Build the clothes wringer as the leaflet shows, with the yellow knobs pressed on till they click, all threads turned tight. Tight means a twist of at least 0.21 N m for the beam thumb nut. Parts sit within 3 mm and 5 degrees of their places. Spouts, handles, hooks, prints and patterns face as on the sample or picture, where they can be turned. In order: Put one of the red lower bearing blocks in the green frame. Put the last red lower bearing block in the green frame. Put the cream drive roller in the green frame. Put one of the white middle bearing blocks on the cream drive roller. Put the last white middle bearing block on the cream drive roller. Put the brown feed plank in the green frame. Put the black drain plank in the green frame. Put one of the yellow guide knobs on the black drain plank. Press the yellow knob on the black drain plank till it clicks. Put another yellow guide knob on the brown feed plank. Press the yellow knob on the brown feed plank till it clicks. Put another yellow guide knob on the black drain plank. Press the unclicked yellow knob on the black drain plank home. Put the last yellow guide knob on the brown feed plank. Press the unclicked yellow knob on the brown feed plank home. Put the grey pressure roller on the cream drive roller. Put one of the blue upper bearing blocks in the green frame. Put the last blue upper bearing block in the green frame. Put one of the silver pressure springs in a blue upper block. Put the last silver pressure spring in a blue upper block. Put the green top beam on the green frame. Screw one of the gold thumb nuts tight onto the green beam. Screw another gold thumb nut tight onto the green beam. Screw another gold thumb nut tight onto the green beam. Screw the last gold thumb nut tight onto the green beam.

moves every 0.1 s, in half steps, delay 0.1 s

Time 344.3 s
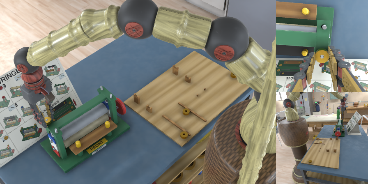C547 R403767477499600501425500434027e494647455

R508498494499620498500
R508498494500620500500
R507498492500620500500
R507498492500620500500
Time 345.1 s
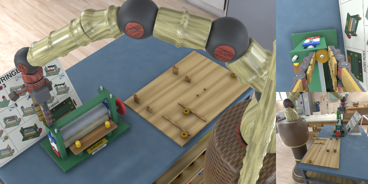C547 R403767477500600500450500587027e494647455

R503498495500570500500
hold
R502498496500504500500
hold
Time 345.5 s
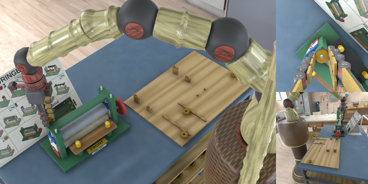C547 R403767477501600500501500600027e494648455

Re496524501
hold
hold
R503498497500498500510
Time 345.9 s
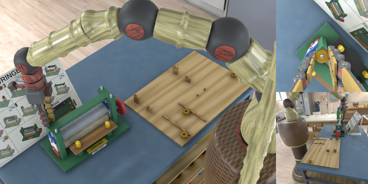C547 R403767477501600500501500600027e494648455

R503498497500496500508
R503498497500488500500
R503496497498472501500
R503494500498438501500
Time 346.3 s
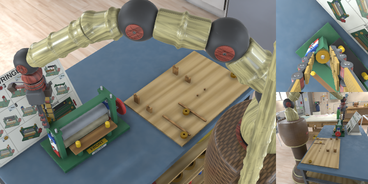C547 R403768476501600500495500600036e494649454

R504494502498406501500
R504494499500388500500
R503494500500386500500
R502496499498386501500
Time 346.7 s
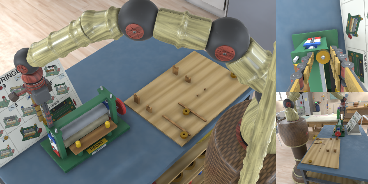C547 R403768476501600500433500574035e494648455

R504496499498386501500
R506496501500386500500
R506496501500386500500
R504496499499384498500
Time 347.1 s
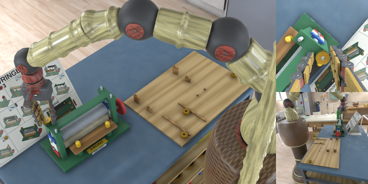C547 R403768476500600500400500500035e494648455

R503496500499384498500
R503496500498386501500
R504496499498386501500
R504494499500386500500
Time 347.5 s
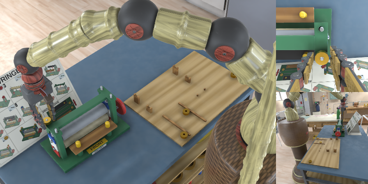C547 R403768476500600500442500418035e494648455

R504496499500386500500
R503498500500386500500
R503496500500386500500
R504496499499386498500
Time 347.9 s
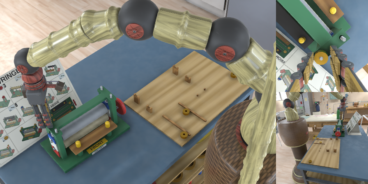C547 R403768476500600500512500401035e494648455

R504496499499386498500
R504496499498386501500
R503494500498392501500
R504494502500432500500
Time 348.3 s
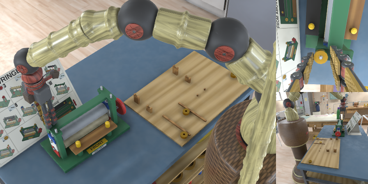C547 R403768476500600500582500443035e494648455

R504496499500474500500
hold
hold
R503496500500502500484
R504496502500504500500
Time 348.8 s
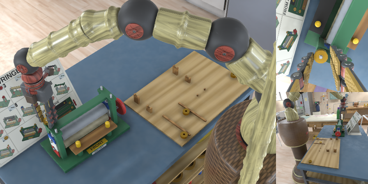C547 R403767476501600500592499461035e494648455

R504496502500512500500
R504496499501528502500
R504496499501564502500
R509496498500600500500
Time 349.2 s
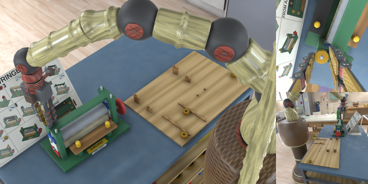C547 R403768477500600500587500452029e494648455

R509496498500618500500
R509496498500622500500
R509496495500622500500
R509496495499622498500
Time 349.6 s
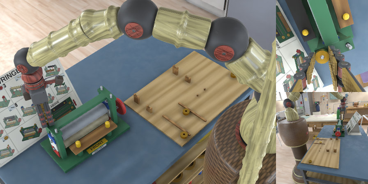C547 R403768477500600500527501404027e494647455

R509496495499622498500
R509496495499622498500
R509496495500622500500
R508496494500622500500
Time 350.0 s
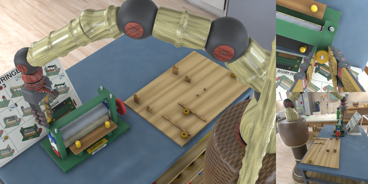C547 R403768477500600500442500418027e494647455

R506496495499624498500
R506496495499624498500
R506496495500622500500
R506496495500622500500
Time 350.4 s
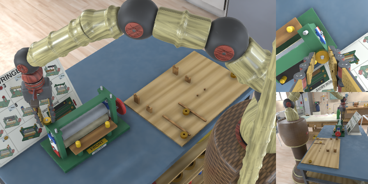C547 R403768477500600501400500505027e494647454

R505496496500622500500
R506496498500616500500
R509496498500576500500
hold
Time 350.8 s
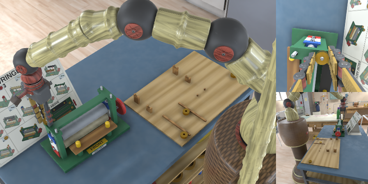C547 R402768476500600501430500571028e494647454

hold
R506496498499502498500
hold
hold
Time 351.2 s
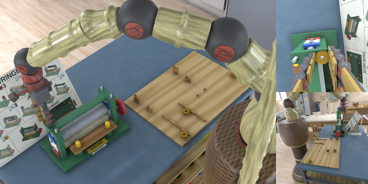C547 R403768476500600501440499580027e494647454

R506496498500530500500
R506496498500556500500
R506496498500546500500
hold
